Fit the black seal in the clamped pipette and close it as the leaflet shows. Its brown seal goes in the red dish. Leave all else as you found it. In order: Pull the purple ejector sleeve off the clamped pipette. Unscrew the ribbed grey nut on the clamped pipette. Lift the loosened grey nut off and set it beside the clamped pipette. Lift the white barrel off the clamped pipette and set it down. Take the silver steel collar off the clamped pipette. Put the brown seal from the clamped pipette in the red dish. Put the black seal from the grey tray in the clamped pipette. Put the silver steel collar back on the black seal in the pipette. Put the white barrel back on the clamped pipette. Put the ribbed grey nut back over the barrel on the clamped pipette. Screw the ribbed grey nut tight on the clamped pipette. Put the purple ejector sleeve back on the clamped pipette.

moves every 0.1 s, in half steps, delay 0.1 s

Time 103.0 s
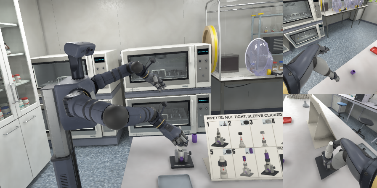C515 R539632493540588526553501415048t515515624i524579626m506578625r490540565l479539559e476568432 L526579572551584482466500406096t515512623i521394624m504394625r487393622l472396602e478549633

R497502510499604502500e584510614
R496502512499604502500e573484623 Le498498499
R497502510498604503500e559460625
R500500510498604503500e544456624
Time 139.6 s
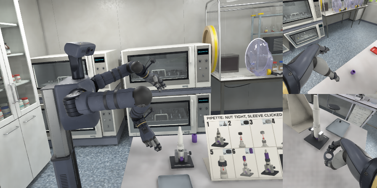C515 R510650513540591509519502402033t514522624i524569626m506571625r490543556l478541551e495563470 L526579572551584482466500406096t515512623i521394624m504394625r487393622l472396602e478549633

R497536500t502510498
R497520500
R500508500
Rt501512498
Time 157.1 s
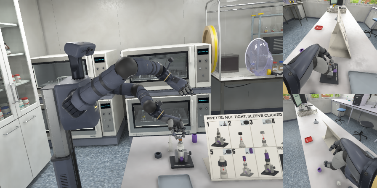C515 R558579531544582537564500423026t515518624i516575625m506543575r490540566l478539560e482528463 L539626495521578442406500465011t515471624i516435625m507456574r490460566l479461559e486584592

L500480500t500496500i500503500
L500474500t500496500i500504500
L499474502t500496500
L499484502t500496500i500504500
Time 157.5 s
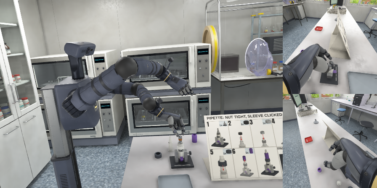C515 R558579531544582537564500423026t515518624i516575625m506543575r490540566l478539560e482528463 L539621495521578442406500465004t516467624i516439625m507456574r490460566l479461559e487581593

L500494500t499496500i500504500
Lt499496500i500504500
Lt500496500i501504500
Lt500496500i500504500
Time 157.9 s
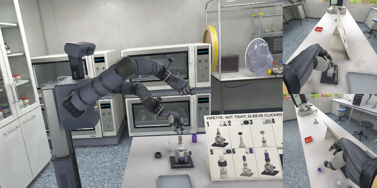C515 R558579531544582537564500423026t515518624i516575625m506543575r490540566l478539560e482528463 L539620495521579442406500465000t515462624i516444625m507456574r490460566l479461559e487581593

Lt500499500i500501500
Lt500512500i499488500
Lt500518500i499483500
Lt500515500
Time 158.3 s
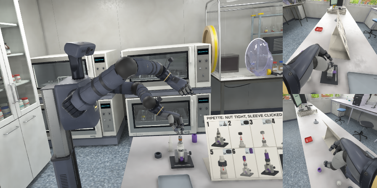C515 R558579531544582537564500423026t515518624i516575625m506543575r490540566l478539560e482528463 L539620495521578442406500465009t515470624i516436625m507456574r490460566l479461559e487581593

hold
hold
hold
hold
hold
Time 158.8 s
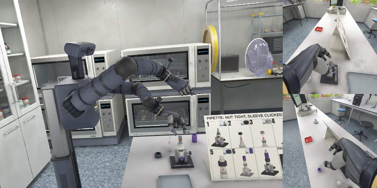C515 R558579531544582537564500423026t515518624i516575625m506543575r490540566l478539560e482528463 L539620495521578442406500465020t515478624i515429625m507456574r490460566l479461559e487581593

hold
L499512502
L499522502
L500526500
L500524500
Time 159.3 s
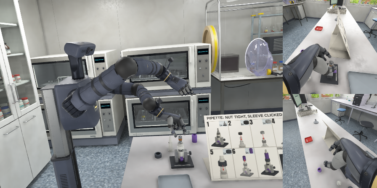C515 R558579531544582537564500423026t515518624i516575625m506543575r490540566l478539560e482528463 L539624495521578442406500465020t515478624i515429625m507456574r490460566l479461559e486584593

L498514499
hold
hold
L499500502
Lt500495500i500504500
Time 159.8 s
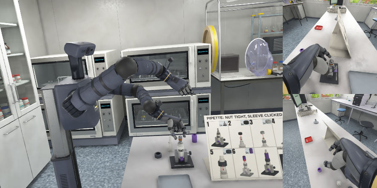C515 R558579531544582537564500423026t515518624i516575625m506543575r490540566l478539560e482528463 L539626495521578442406500465020t515478624i515429625m507456574r490460566l479461559e486585592

Lt500494500i500505500
L500500500i500505500
Lt500495500i500505500
Lt500496500i500505500
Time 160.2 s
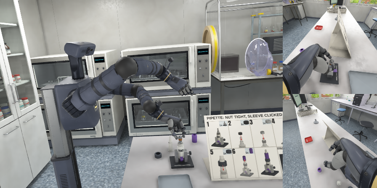C515 R558579531544582537564500423026t515518624i516575625m506543575r490540566l478539560e482528463 L539626495521578442406500465011t515472624i515434626m507456574r490460566l479461559e486585593

Lt500496500i500506500
Lt500496500i500506500
Lt500496500i500504500
Lt500495498i501506498r500500499
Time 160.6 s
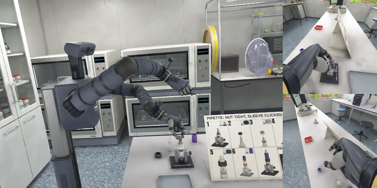C515 R558579531544582537564500423026t515518624i516575625m506543575r490540566l478539560e482528463 L539626495521578442406500465006t515469625i515439626m507456574r490460566l479461559e486585593

Lt501489496i502511495m500500497r500500497l500500498
L500498500t501484495i503516494
L500490500t501485495m500500497r500500497l501500497e503488500
L500482500m500500497r500500497e504480498
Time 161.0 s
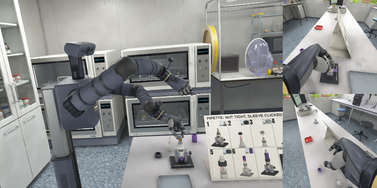C515 R558579531544582537564500423026t515518624i516575625m506543575r490540566l478539560e482528463 L539625495521579442406499465004t515467624i516440625m507456571r490460564l479461557e486585593

L500474500m500500497r500500497l501499498e503484500
L498472499m500500497r500500497l500500498e502486501
L499482502
Lm500500497r500499497l500500498
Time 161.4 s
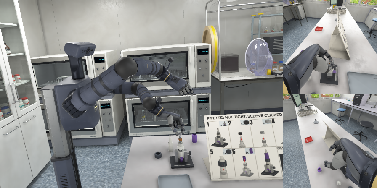C515 R558578531544582537564500423026t515518624i516575625m506543575r490540566l478539560e482528463 L539620495521578442406500465004t515467624i516440625m507456567r490460560l479460554e487581593

hold
L500500500
Rt500504500i499497500 L498500503m500500497r500499498l500499498
Ri500497500m500500499 L484498521
Rt501511499i501491499m500500498r500501498l501501498 L470496543500498500500
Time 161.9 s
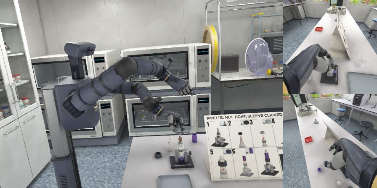C515 R558579531544582537564500423025t515519624i515575625m506543575r490540566l478539560e482528463 L539620495521578442406500465004t515467624i516440625m507456565r490459558l479460552e487581593

Rt500502500i500498500m500501500r501500500l501500500 L456496562500492500500t502486496m500499499r499499499l500499499
Rt500509498i500491498m500500499r500500499l500500499 L446498577502482501500e498498559
Rt499496501i499502501m500500501r500500501l500500501 L443498582503474502500e497494553
R498500496500502500500 L444498583503470502500e496498542
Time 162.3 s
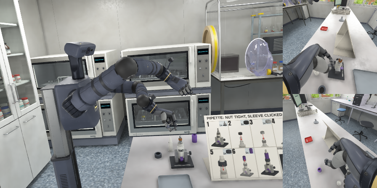C515 R558579531544582537564500424012t515528623i515567624m506543573r490540565l479539559e482528463 L529619511527579445410500456005t515468624i516440625m507455562r490458556l478458551e487581607

R491502476500508500500 L449498584503466502500e495502536
R482504454500514500500t500498500 L455498586503464502500e495502534
R474506432499518502500 L464496588502464504500e492506537
R466508416499524502500 L476492592502466504500e490502540
